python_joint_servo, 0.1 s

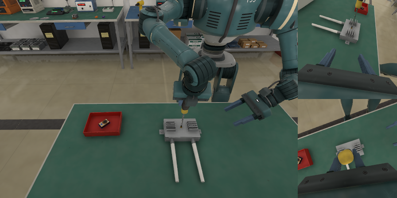R joints 91 17 -99 60 -71 102 34, 504 -128 196, -40 -5 -92, -15 99 2, 33. L joints 14 29 -25 110 -114 67 -39, 440 71 103, 26 -74 -62, -94 -33 0, 70. Torso joints 441. Base. Camera 922 -157 591, -70 -19 -69, -25 97 -1
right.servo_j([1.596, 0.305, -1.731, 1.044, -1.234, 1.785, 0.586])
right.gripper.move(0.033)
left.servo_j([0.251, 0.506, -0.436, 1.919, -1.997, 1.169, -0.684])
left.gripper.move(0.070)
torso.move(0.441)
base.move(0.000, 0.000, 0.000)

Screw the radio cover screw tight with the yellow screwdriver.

right.servo_j([1.590, 0.428, -1.722, 1.147, -1.146, 1.641, 1.064])
right.gripper.move(0.000)
left.servo_j([0.249, 0.504, -0.438, 1.912, -1.997, 1.165, -0.690])
torso.move(0.444)
